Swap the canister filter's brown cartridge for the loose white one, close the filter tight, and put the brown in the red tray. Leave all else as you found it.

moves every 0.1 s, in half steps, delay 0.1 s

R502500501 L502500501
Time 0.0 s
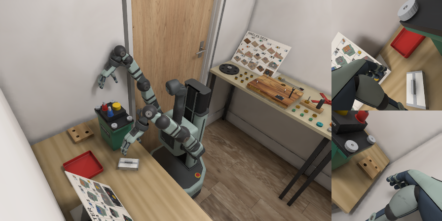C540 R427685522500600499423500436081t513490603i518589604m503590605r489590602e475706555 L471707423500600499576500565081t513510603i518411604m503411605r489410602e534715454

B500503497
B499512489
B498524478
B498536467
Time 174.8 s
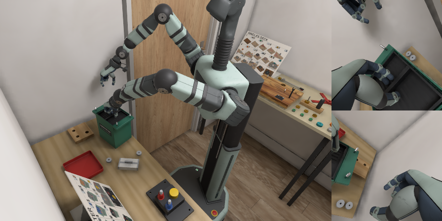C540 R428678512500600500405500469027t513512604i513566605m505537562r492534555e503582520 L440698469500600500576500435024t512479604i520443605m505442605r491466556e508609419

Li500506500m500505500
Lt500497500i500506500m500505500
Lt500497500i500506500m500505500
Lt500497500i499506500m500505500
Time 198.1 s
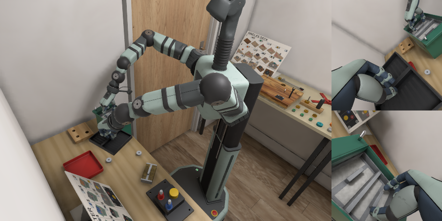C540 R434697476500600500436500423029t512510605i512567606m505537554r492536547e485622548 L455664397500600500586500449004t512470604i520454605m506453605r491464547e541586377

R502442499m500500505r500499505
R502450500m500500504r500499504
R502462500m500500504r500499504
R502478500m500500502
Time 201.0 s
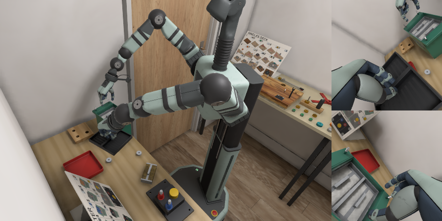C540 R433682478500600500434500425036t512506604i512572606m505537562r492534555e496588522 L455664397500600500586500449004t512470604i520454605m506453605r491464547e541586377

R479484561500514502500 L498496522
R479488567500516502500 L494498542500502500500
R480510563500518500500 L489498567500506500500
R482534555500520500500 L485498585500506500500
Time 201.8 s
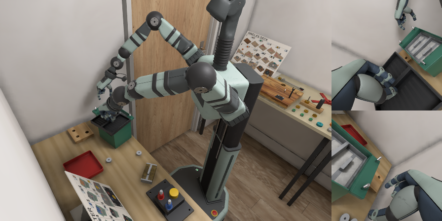C540 R425692500500600500417500444036t512506604i512572606m505537562r492534555e493593531 L449663425500600500583500444004t512470604i520454605m506453605r491464547e532585389

R496568524501516502500 L483502599502506500500e460516552
R496568524500516500500 L484508597500506500500e459520558
R494568525500516500500 L485526593500506500500
R492568525500516500500 L485546585500506500500
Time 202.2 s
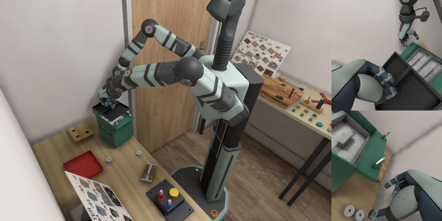C540 R423708506500600500411500455036t512506604i512572606m505537562r492534555e487603531 L445665447500600500580500440004t512470604i520454605m506453605r491464547e524588401

R492566523500516500500 L487560577501506502500
R495564521500516502500 L490564572501506502500
R495558519500514502500 L493562560500506500500t501490496i500505498m499505498
R498548516500512500500 L495556546
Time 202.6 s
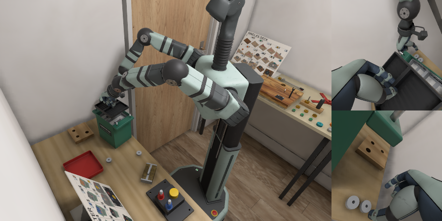C540 R421723511500600500406500466036t512506604i512572606m505537562r492534555e482615532 L441679465500600500577500437004t513470604i520454605m506453605r491464547e515596413

R499532512500508500500 L498546524
R500520506500506502500 L503534505
R502508500 L505516497
hold
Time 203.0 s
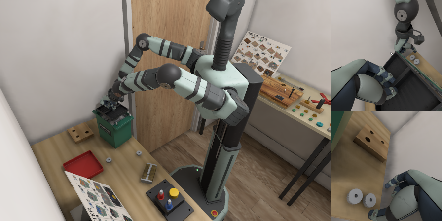C540 R420730514500600500404500472036t512506604i512572606m505537562r492534555e480622532 L440688469500600500577499436004t512469604i521454605m505453606r491464547e511604418

L503498497
hold
hold
hold
R502498499
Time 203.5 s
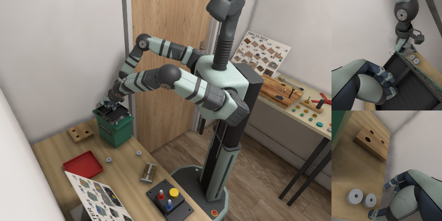C540 R420730514500600500404500472036t512506604i512572606m505537562r492534555e480622532 L440689469500600500577500436004t512469604i521454605m505453606r491464547e510604418

L505498497
hold
L503496497
hold
hold
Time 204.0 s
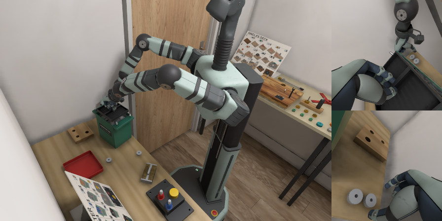C540 R420730514500600500404500472036t512506604i512572606m505537562r492534555e480622532 L441689469500600500577500436004t512469604i521454605m505453606r491464547e510604418

L504504499502496507500
L505508497503492513500
L505512497502494509500
L504516499
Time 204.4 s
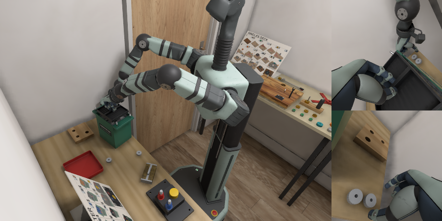C540 R420730514500600500404500472036t512506604i512572606m505537562r492534555e480622532 L440690469495600501579504438004t512469604i521454605m505453606r491464547e511604418

L504520499
L502520499
L502520499
L502522499
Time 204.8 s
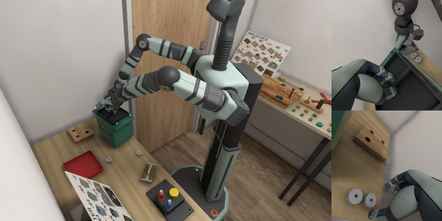C540 R420730514500600500404500472036t512506604i512572606m505537562r492534555e480622532 L441694469495600501579505439004t512469604i521454605m505453606r491464547e509606418

L504514499
hold
hold
hold
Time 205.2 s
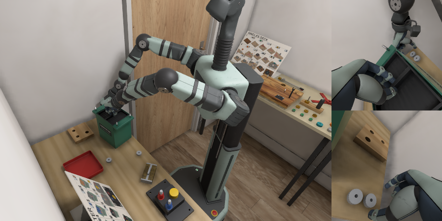C540 R420730514500600500404500472036t512506604i512572606m505537562r492534555e480622532 L441697469495600501579505439004t512469604i521454605m505453606r491464547e508608418

L502498499500500498500t501495499i499503499m500503499
L502496499499500496500t500501500i500501500m500501500
L502496499499500496500i500499500m500499500
L502494499499500496500
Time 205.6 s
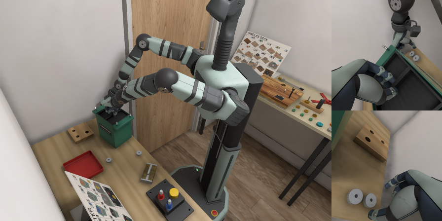C540 R420730514500600500404500472036t512506604i512572606m505537562r492534555e480622532 L440697469497600501579503439006t512471604i521453606m505452606r491464547e508608418

L503484497499500496500t500500499i500499500m500498500
L502470499499500496500t500501500i500498500
L502456499t500505500i500494500m500495500r500500501
L505446495t500509501i500490500m500491500r500501504
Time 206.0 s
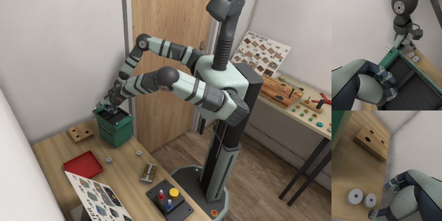C540 R420730514500600500404500472036t512506604i512572606m505537562r492534555e480622532 L440691469500600500579500439010t512472604i521451605m505450606r491464547e510605419

L514446485t500511501i499489500m500489500r500502505
L528456472500502500500t500507501r500502506
L546474448500504500500t500503500m500496499
L563490429500504500500r500500503
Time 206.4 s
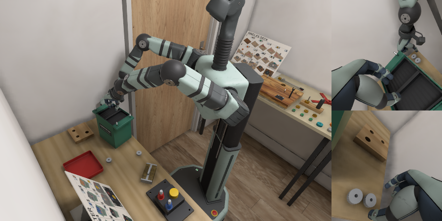C540 R420730514500600500404500472036t512506604i512572606m505537562r492534555e480622532 L444683465500600500579500438029t512482605i520440605m505440606r491466553e514598416

L570498421500506500500e533470426
L570502421500506500500
L569510423500506500500r500500501
L568518426
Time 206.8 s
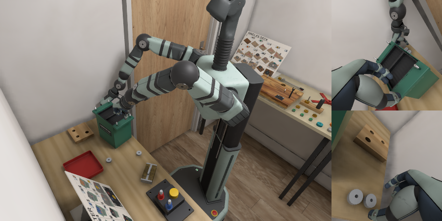C540 R420730514500600500404500471036t512506604i512572606m505537562r492534555e480622532 L459683448499600500576501435029t512481604i520440605m505439605r491466555e522591400

L568528428500504498500
L566534428500506498500
L564538427500506500500
L564538427500506500500
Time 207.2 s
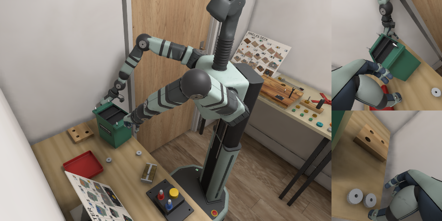C540 R420730514500600500404500472036t512506604i512572606m505537562r492534555e480623532 L473690432500600500574500432029t512481604i520440605m505439605r491466556e529590386

L566538428500506500500
L565536430500504500500
L563536429498504500500
L564538427498506500500e545530437
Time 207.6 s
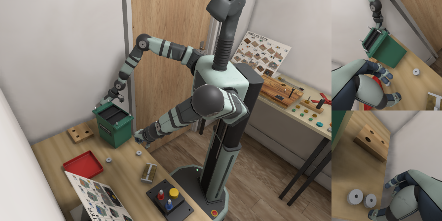C540 R420730514500600500404500472036t512506604i512572606m505537562r492534555e480623532 L487698416499600501571501430029t512481604i520440605m505439605r491466556e537594372

L563538429500506500500
L565538430500504500500
L566538428500504500500
L563536429500506500500
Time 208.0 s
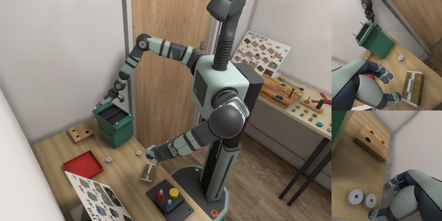C540 R420730514500600500404500471036t512506604i512572606m505537562r492534555e480623532 L501707400499600500569501427029t512481604i520440605m505439605r491466556e548600359

L563536431498506500500
L563538429498506500500
L560536433
L554532439499504498500
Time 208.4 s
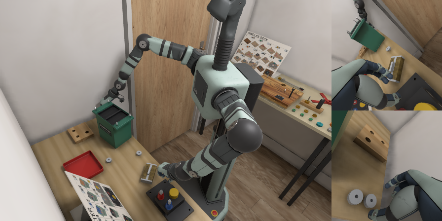C540 R420730514500600500404500472036t512506604i512572606m505537562r492534555e479623532 L515715384499600501565501424029t512481604i520440605m505439605r491466556e560606351

L542524455
L528514472500502500500
L514506487
hold
